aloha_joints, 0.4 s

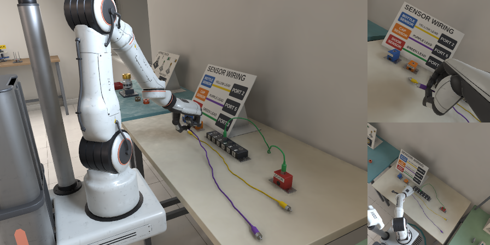R joints -46 -3 139 -95 27 119, 462 317 52, 16 20 -97, 99 3 17, 0, tips 24 54 154, 26 75 156, 9 62 98, -14 59 87, -30 57 79. Torso joints 464. Base. Camera -37 -745 529, 38 85 -35, 90 -43 -4
[-0.804, -0.046, 2.426, -1.657, 0.471, 2.077, 0.00, 0.024, 0.054, 0.154, 0.026, 0.075, 0.156, 0.009, 0.062, 0.098, -0.014, 0.059, 0.087, -0.030, 0.057, 0.079, 0.464, 0.000, 0.000, 0.000]

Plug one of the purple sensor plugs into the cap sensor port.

[-0.844, -0.052, 2.374, -1.790, 0.543, 1.902, 0.00, 0.024, 0.057, 0.153, 0.027, 0.071, 0.155, 0.009, 0.062, 0.100, -0.014, 0.058, 0.088, -0.030, 0.057, 0.080, 0.464, 0.000, 0.000, 0.000]
